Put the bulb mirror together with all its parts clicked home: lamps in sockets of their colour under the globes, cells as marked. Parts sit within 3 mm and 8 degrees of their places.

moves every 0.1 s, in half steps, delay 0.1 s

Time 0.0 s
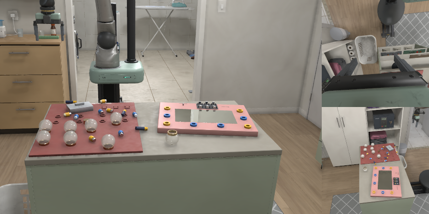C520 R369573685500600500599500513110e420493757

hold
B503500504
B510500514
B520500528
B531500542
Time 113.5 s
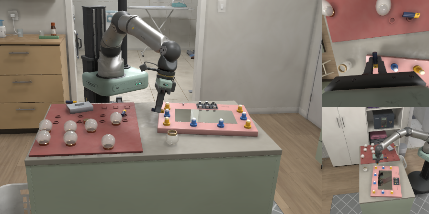C520 R509615565483598489501511599012e465543643

R584490556492564485500e534482523
R582492559495566485500
R579494562497566486500
R578496563498566487500
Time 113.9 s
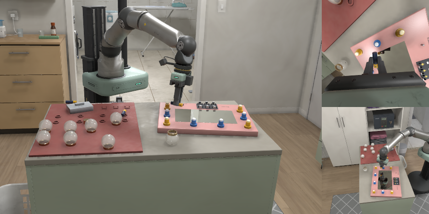C520 R527613578489599491550513585012e473539649

R575496566501566487500
R571500568502566489500
R571502571501566490500
R570504572502566491500
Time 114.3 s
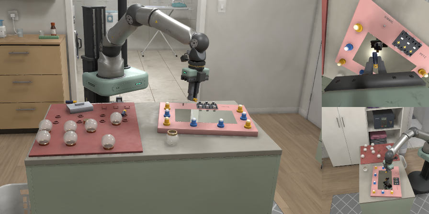C520 R544613594495600496587507549012e481536655

R562506571504564493500
R554510566504558493500e522492520
R546514559504550496500
R533524541504536496500
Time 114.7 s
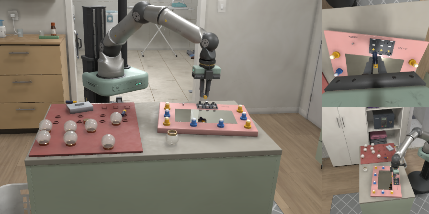C520 R556615608499600500600501507012e486534661

R519532523503520497500
R507526510501510499500
R502518504
R499510501
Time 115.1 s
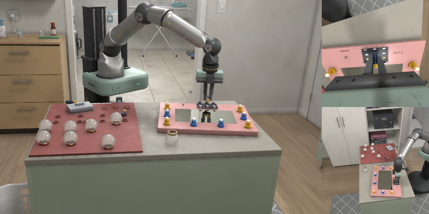C520 R559621612500600501600500497012e488535661

hold
hold
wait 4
R501504499
R500510497
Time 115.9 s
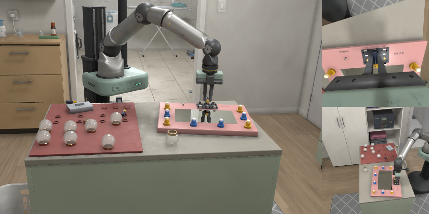C520 R559622612500600501600500497012e488535661

R499514499
R500514500
R500510500
hold
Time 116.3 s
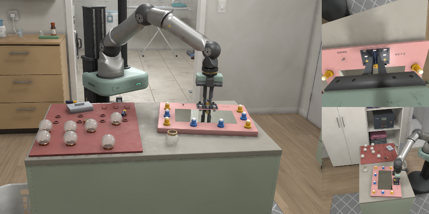C520 R559625611500600501600500497012e489536660

hold
hold
R500508500
R500516500
R500518500
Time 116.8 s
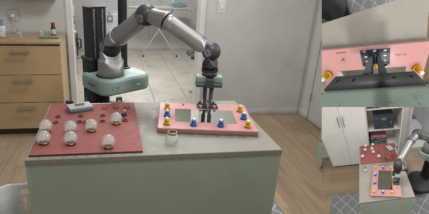C520 R559626612500600501600500497012e489537660

R500520500499500501500
R500518500
hold
R499502499
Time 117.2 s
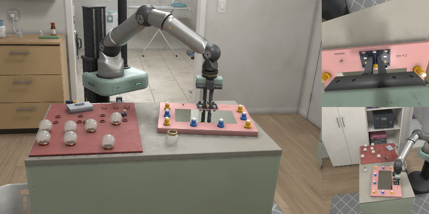C520 R559627611500600501600500497012e489537660

R499494499
R500492500
R500492500
hold
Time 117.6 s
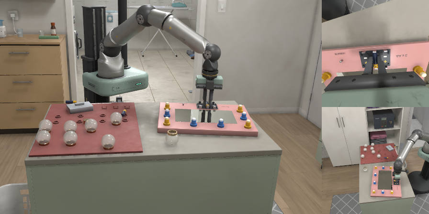C520 R559627612499600501600501497012e489537660

hold
R500496500500500500510
R500496500500500500508
hold
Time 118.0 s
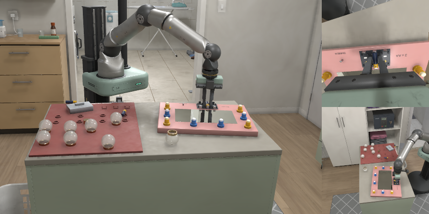C520 R559626611499600501600501497021e489537660

R500498500
R500486500
R494470497
R474458484
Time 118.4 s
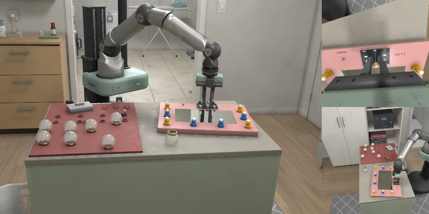C520 R558623611499600501600501497020e489535661

R449452470503502500503
R426458459506502500500
R410468456506502500500
R403478455506502500500e438476481
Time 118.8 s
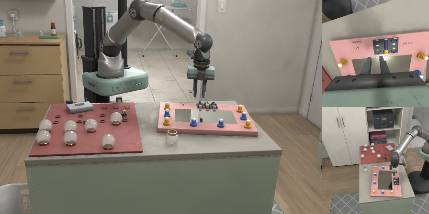C520 R543614603500600503600500496023e479529659

R401482457507502501500e438482481
R398488460507502501500e440484486
R397490468506502500500
R394492471506502500503
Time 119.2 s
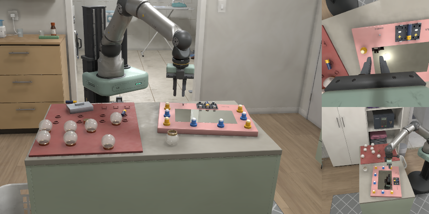C520 R520610594500600508600500494023e465525656

R394494473506502500500
R393498478506502497500
R393500483506504497500
R391502489506504497500
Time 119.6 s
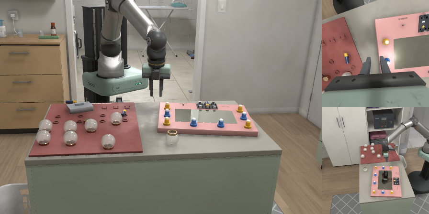C520 R496610589502599512600499492026e452521656

R393504492506502497500
R399508497506502497500e445492501
R414514502506502497500e449496499
R436520501
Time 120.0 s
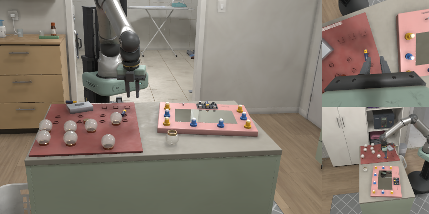C520 R474612589505599516599496491026e440519656

R460526502501502499500
R480524501
R492518500
R500510500
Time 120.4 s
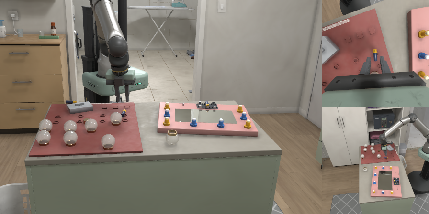C520 R468617589506598517599496490026e437520656

hold
hold
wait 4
R501518501503500500500
R501536501504502498500
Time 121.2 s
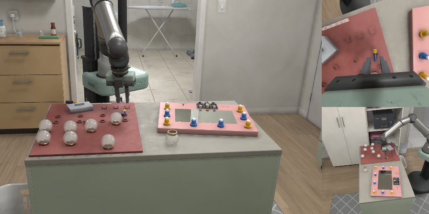C520 R468617589506598517599496490026e437521655

R503548500
R500548500
R500538500
R500524500
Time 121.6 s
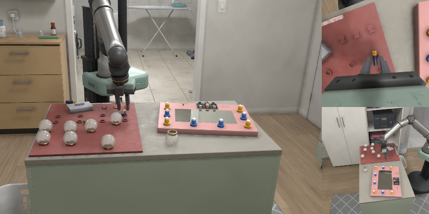C520 R469628589507598519599495489026e437525651

hold
R500502500
R500500500500500500490
hold
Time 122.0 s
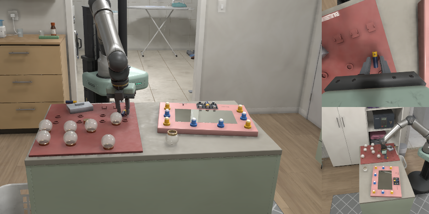C520 R469630589507598519599495489026e438525650

hold
hold
R500500500500500500484
hold
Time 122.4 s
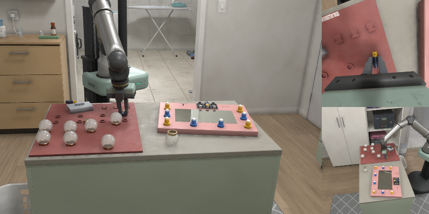C520 R469630589507598519599495489013e438525650

hold
hold
R500484500
R506466500500496500500
R524454498496476499500
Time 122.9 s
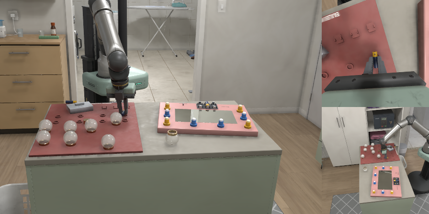C520 R469627589507598519599495489012e438524652

R545454495494454497500
R559460495493438496500
R566472496491432495500
R571480497491432495500e518508495
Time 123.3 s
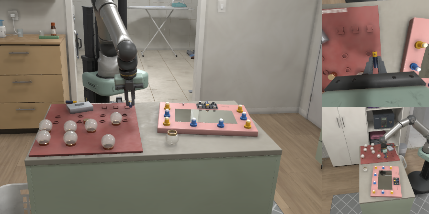C520 R479618588503599515596493527012e442523653

R571486500493432496500
R569488501493430496500
R572490504493430496500
R574490505493432496500
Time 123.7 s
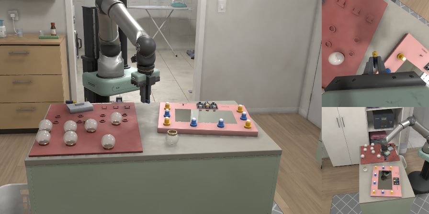C520 R495615588499599510568493573012e448525651

R574494508491432498500
R574494511493432499500
R574494511494430500500
R574496514494430500500e529518492
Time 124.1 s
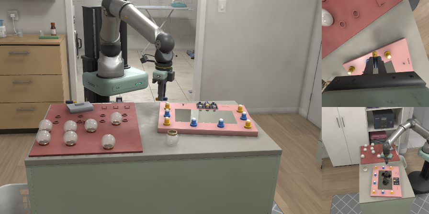C520 R512613590497600504521497598012e455528650

R576498518494432500500
R574498520494432500500
R575500522494430500500
R575500522493430502500
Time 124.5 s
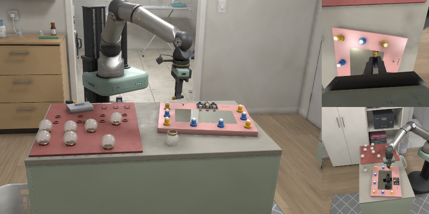C520 R529613594496600497468501595012e463532649

R575502525494430503500
R576502529493430505500
R574502532493432505500
R575506536493432505500e538522503
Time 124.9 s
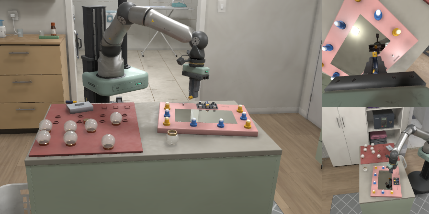C520 R545613600496599490423503564012e472536651

R574508535493432505500
R567510534493438505500
R558512532494446503500
R541520524497460503500
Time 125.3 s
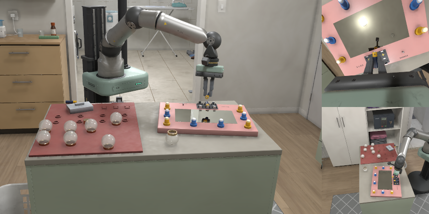C520 R561615608499599484402502520012e481540652

R526528516497476503500
R513526509499488501500
R503520503
R499510499
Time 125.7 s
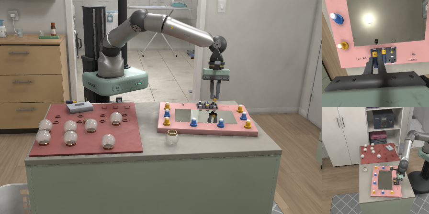C520 R566620611500598482400500503012e483543652

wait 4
R500500500
hold
hold
R500506500
R501512499
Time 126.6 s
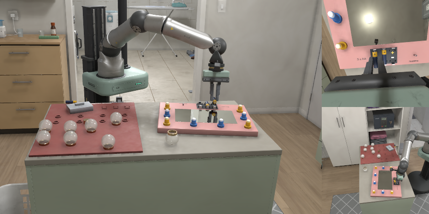C520 R566621611500598483400500503012e483543652

R501514499
R500514500
R499510501
hold
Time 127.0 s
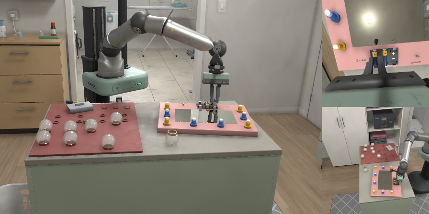C520 R566624611500598483400500503012e484544651

hold
R500506500
R500516500
R500520500
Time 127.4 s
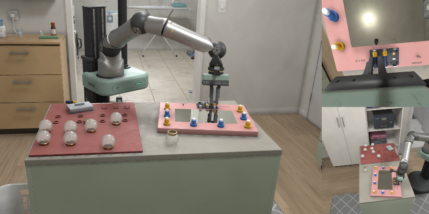C520 R566625611500598482400500503012e484545651

R500520500
R500518500
R499512499
R499504499
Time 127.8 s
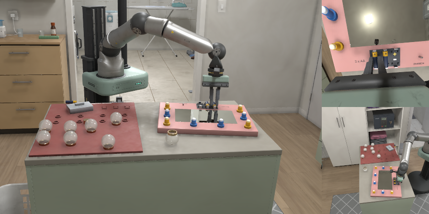C520 R566627611500598482400501503012e484545651

R499494499
R500492500
hold
hold
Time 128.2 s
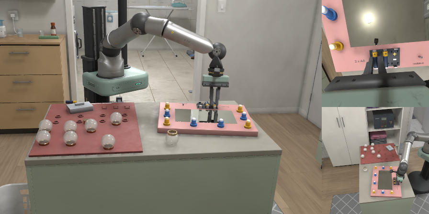C520 R566626611500599483400500503012e484545651

R499496499500500500510
R499496499500500500508
R500498500
R501498501
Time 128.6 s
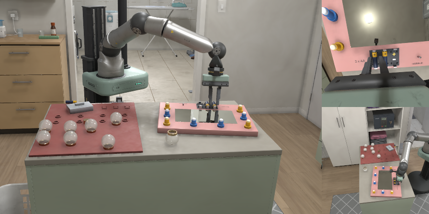C520 R566626611500599483400500503020e484545651

R500486500
R496472499500502500500
R474466487500508500500
R448468471501514499500e456476489
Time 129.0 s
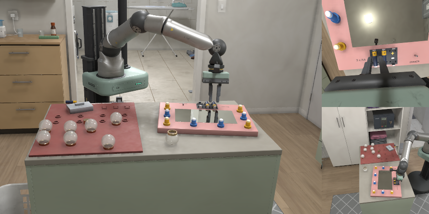C520 R564620610499599483400500506020e482542652

R422472458503520497500e437474483
R407478453504524498500e431470486
R399482456504526498500e429468489
R396488459504528498503e428470493
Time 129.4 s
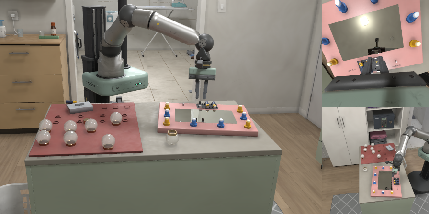C520 R544615600498599485403502523020e467535648

R395490463504528498500e429472497
R395490466504528498500e429474500
R391492471504530498500
R391494476503530497500
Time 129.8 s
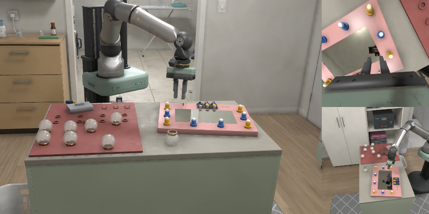C520 R520613592497599489410502544023e451529649

R392494482503528497500
R388494486504528498503
R388494489504530498500
R388496495503532497500
